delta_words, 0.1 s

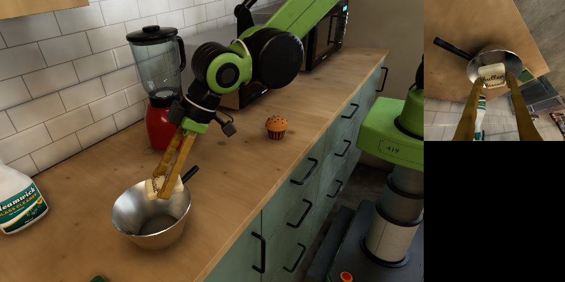R -136 358 429, -52 84 -17, 30 0 -95, 55. Camera 495, -5 53 85, 100 9 0

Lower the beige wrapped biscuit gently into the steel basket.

R left 3 down 8 near 2 close 6
